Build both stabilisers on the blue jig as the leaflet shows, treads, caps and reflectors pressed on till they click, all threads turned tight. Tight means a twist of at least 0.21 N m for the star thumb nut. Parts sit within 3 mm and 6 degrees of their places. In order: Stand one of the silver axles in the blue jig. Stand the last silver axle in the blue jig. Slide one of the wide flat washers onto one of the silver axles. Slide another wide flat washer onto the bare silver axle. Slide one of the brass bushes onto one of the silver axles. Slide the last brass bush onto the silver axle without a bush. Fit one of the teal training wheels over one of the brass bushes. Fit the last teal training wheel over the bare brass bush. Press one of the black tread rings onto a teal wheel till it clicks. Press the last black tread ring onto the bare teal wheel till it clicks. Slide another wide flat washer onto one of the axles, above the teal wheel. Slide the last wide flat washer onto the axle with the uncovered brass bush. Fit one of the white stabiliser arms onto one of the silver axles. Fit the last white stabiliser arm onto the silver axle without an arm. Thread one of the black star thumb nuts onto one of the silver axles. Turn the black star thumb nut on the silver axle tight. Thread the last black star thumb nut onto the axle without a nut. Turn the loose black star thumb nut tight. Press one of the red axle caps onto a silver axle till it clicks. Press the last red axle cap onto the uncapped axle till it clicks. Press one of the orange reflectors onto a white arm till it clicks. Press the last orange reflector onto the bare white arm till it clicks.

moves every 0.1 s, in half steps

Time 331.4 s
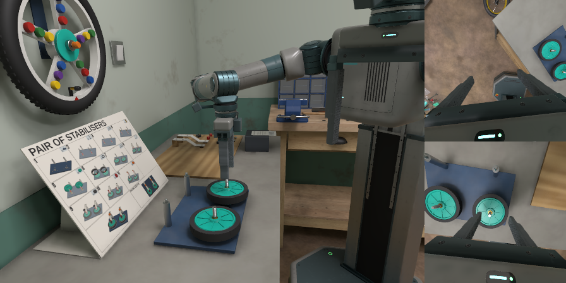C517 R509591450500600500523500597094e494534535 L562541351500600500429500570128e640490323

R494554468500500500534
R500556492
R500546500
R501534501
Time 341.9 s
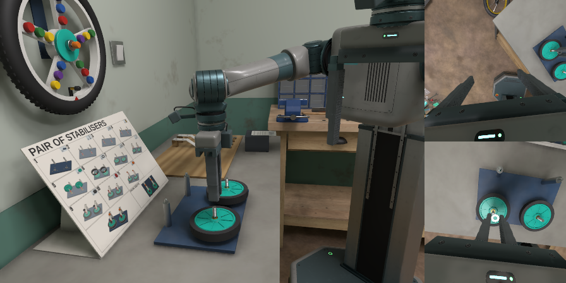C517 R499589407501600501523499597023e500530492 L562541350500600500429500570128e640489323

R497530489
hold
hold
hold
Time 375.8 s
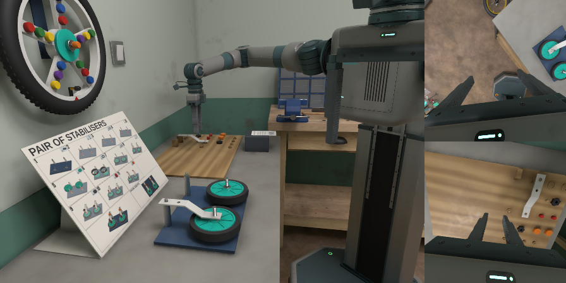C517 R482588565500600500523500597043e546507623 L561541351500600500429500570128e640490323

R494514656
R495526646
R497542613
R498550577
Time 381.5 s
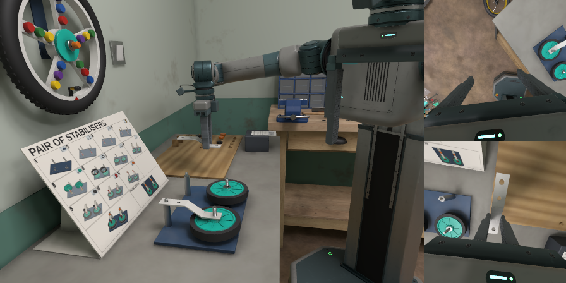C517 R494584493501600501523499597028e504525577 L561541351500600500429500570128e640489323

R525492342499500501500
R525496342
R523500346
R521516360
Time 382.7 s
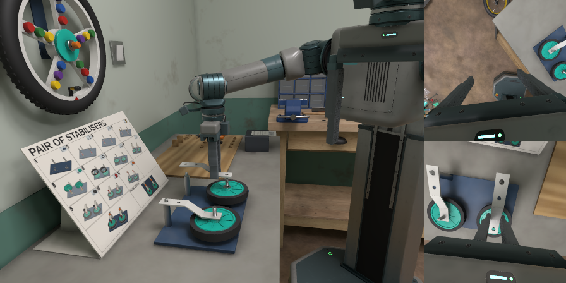C517 R500592449500600500523500597028e494534534 L562541351500600500429500570128e641490323

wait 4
R502498504
hold
hold
hold
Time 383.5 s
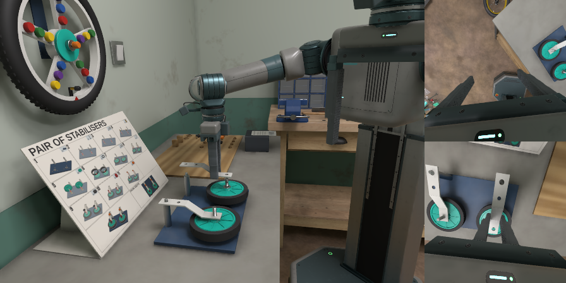C517 R500592450500600500523500597028e494534534 L562541351500600500429500570128e640490323

hold
R501502501
R501506501
R501510501
R501512501
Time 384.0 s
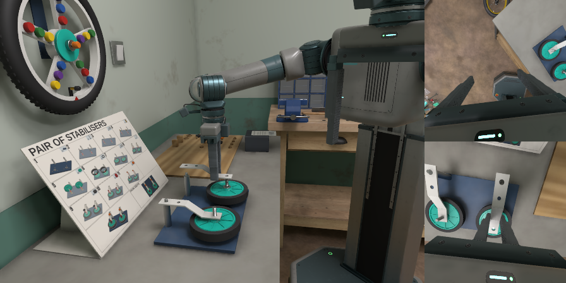C517 R500594450500600500523500597028e494535534 L562541351500600500429500570128e640490323

R501512501
R501512501
R501510501e500500500
R501512501
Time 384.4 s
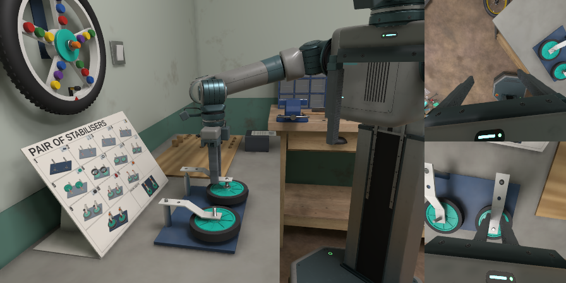C517 R500596450500600500523500597028e495536534 L562541351500600500429500570128e640490323

R500510503
R500512503
R501512501
R501512501
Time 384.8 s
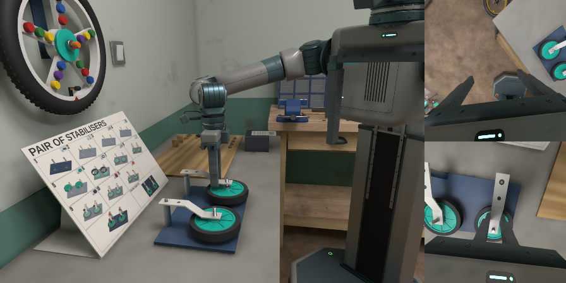C517 R500599450500600500523500597028e495536534 L562541351500600500429500570128e640489323

R501512501
R501512501
R501512501
R501510501
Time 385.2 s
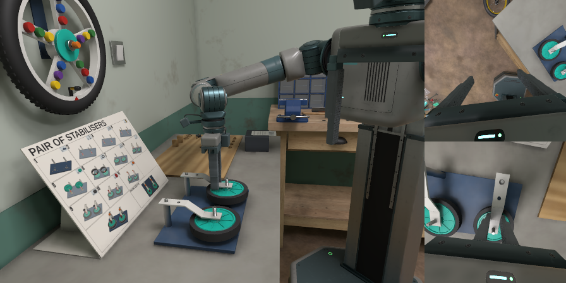C517 R500601450500600500523500597028e495538534 L562541351500600500429500570128e640489323

R501506501
R501496501
hold
hold
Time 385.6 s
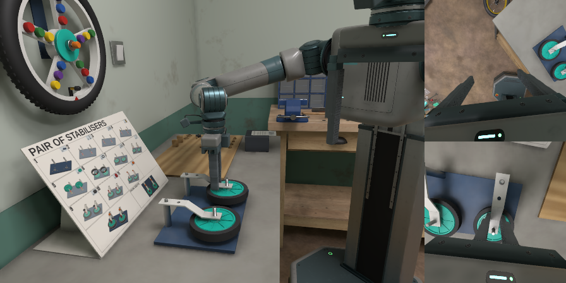C517 R500601449500600500523500597028e495538534 L562541351500600500429500570128e640490323

hold
hold
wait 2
R500498503500500500512
hold
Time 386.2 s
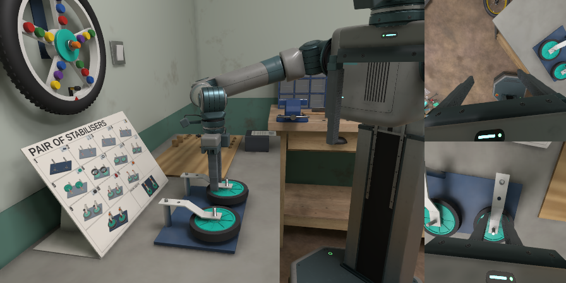C517 R500601450500600500523500597040e495538534 L562541351500600500429500570128e640489323

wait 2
R501494501
R501476501
R503450506
R503422524500498500500
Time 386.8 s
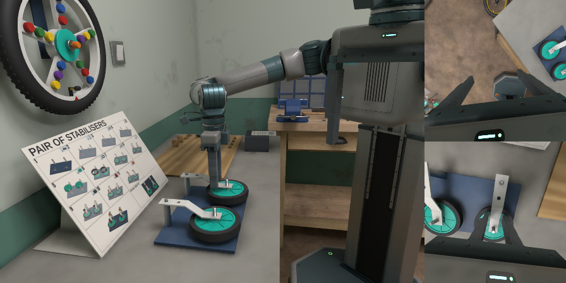C517 R500599450500600500523500597040e495536534 L562541351500600500429500570128e640489323

R504410552500494500500
R505426593500490500500
R508456628500486500504
R508482650500486500500
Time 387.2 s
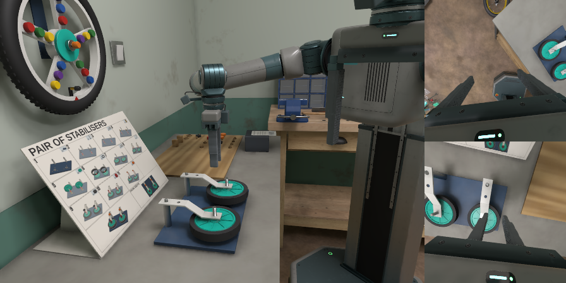C517 R501586463499600500518500598044e495530547 L562541350500600500429500570128e640490323

R509496657501484499500
R509502660501484499500e549478658
R509504660501484499500e560472657
R509502660501484499500
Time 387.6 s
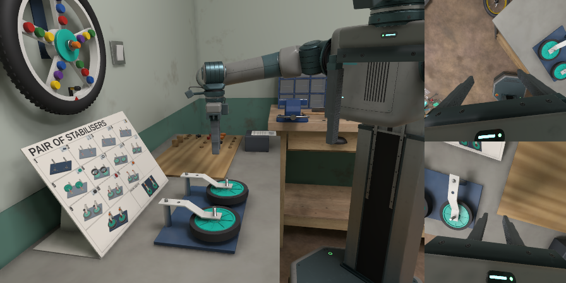C517 R502586489500600499509501600044e503526574 L561541351500600500429500570128e640490323

R511502658501484499500
R511502658501484499500
R511502658501484499500
R509502657501484501500
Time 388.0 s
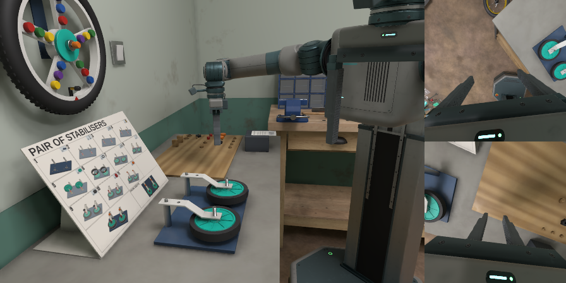C517 R503586513500600499500501600044e519520601 L562541351500600500429500570128e640490323

R509502657501484501500
R509502657501484501500
R509502657501484499500
R509502657501484499500
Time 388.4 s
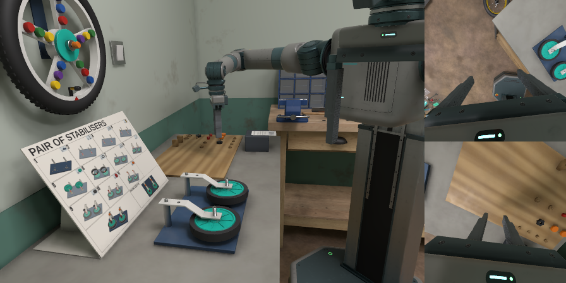C517 R505587543500600500489500599044e541510620 L562541351500600500429500570128e640490323

R509502657500484500500e628440564
R511502658501484501500e623446552
R509504657501484501500e614452541
R509516651501484501500e598460529
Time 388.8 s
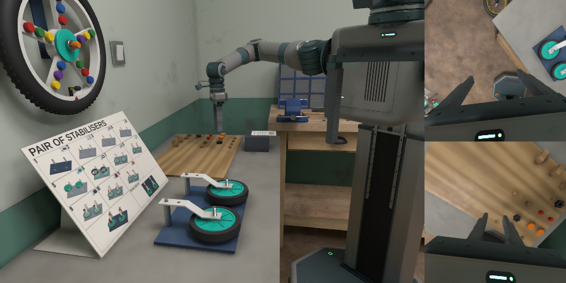C517 R506588567500600499481501598044e563500630 L561541351500600500429500570128e640490323

R508528640501486501500
R507542606501488501500
R505550572
R505546537
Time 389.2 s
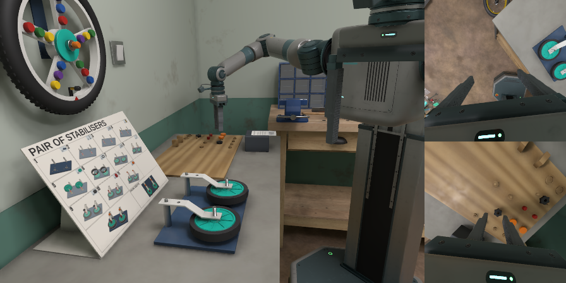C517 R507594590500600499473501596044e574495633 L562541351500600500429500570128e640490323

R502534515503498500500
R503518503
hold
R503500500500500500500
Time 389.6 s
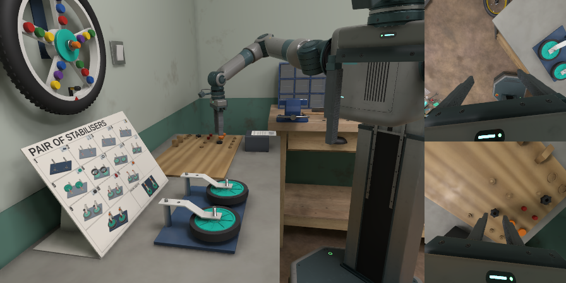C517 R507599592500600500472500596044e572495633 L561541351500600500429500570128e640490323

hold
hold
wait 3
R503498497
hold
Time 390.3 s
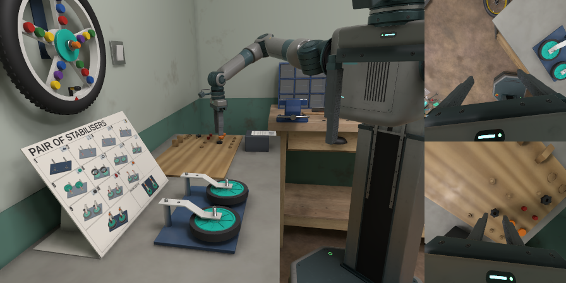C517 R507599592500600500472500596044e572495633 L561541351500600500429500570128e640490323

hold
hold
R503512500
R503530500
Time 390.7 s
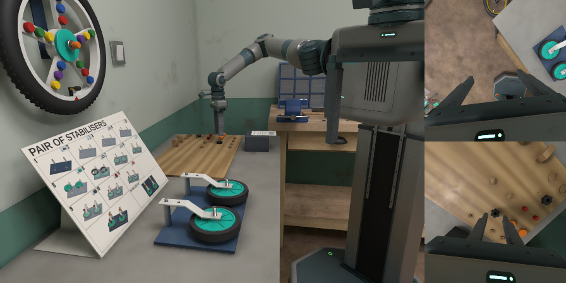C517 R507600592500600500472500596044e572496632 L561541351500600500429500570128e640490323

R503544500
R501550499500502500500
R501544499e483516498
R501532499
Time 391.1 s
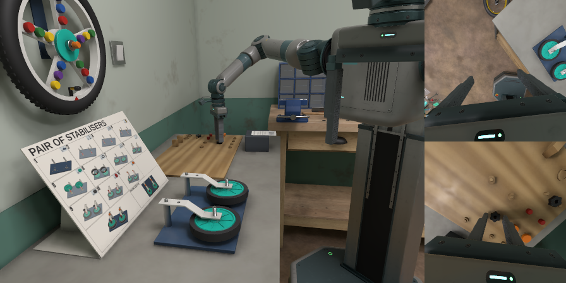C517 R507609592501600500473500596044e568497632 L561541351500600500429500570128e640490323

R504518498
hold
hold
hold
R503498500499500501460
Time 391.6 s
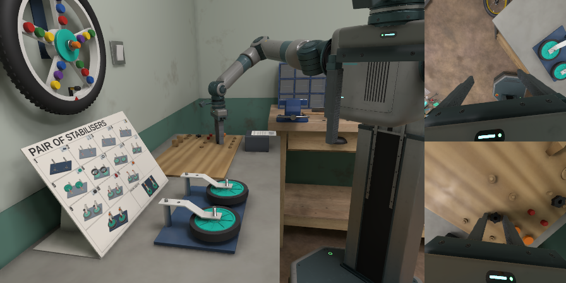C517 R507611592500600500473500596044e568499632 L561541351500600500429500570128e640490323

R501498501499500501460
R501498501500500500468
hold
hold
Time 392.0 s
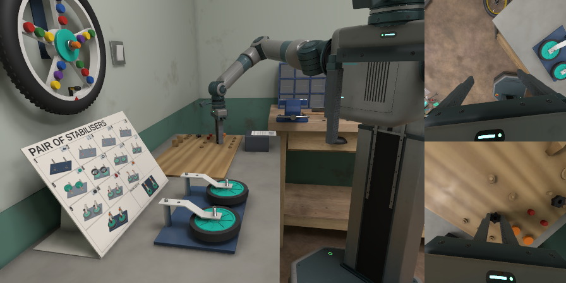C517 R507611592500600500473500596028e568499632 L561541351500600500429500570128e640490323

hold
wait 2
R503474500
R503446497
R501408490
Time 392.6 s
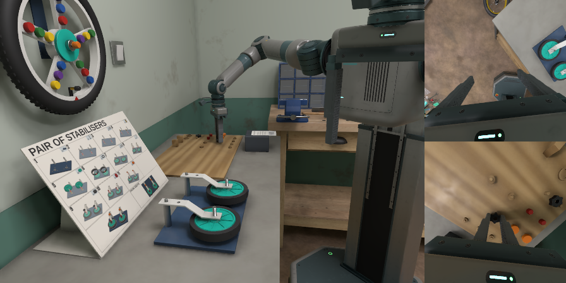C517 R507607592500600500473500596028e569498632 L561541351500600500429500570128e640490323

R502384474500502500500
R501386439500506500500e504500501
R499408400500508500500
R496442367500510500500
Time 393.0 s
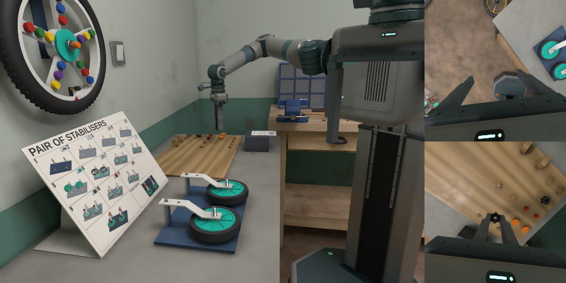C517 R507589583500600500475500597028e571496632 L562541351500600500429500570128e640489323

R494468352500512500500
R495484344500512500500
R496490343499512499500
R498492342499512499500
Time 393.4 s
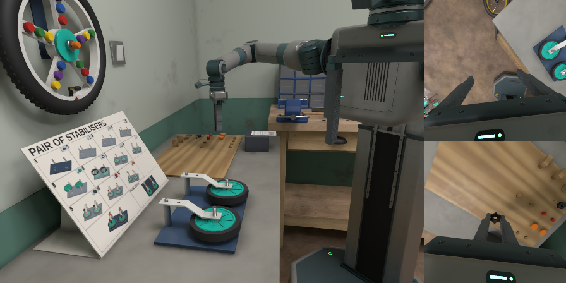C517 R505585557500600501482499598028e553503626 L561541351500600500429500570128e640489323

R498494342499512501500
R496494340499512501500
R495494342499512501500
R495494342499512499500e369562376
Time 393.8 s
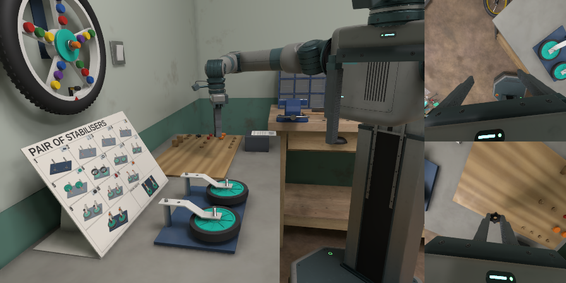C517 R504585530500600500489499599028e529515611 L561541351500600499429500570128e640489323

R495494342500512500500e376550366
R496494343500512500500e387544357
R496492343499512501500
R496492343499512501500
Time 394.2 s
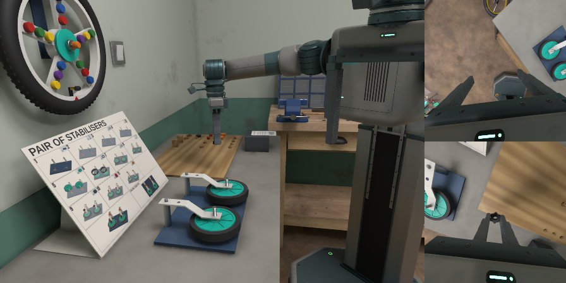C517 R503584503500600501497499600028e509523587 L561541351500600500429500570128e640490323

R498492342499512501500
R496494343499512501500
R496494343499512501500
R496494343499512501500
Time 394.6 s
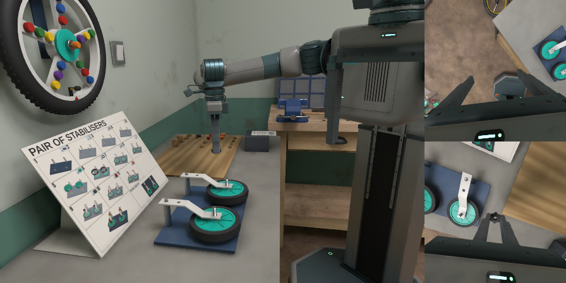C517 R502583476500600501504499600028e497528560 L561541351500600500429500570128e640489323

R496494343499512501500e471508339
R496494343499512501500e481502342
R495492344499512501500e491498343
R495494344499512501500e501496344
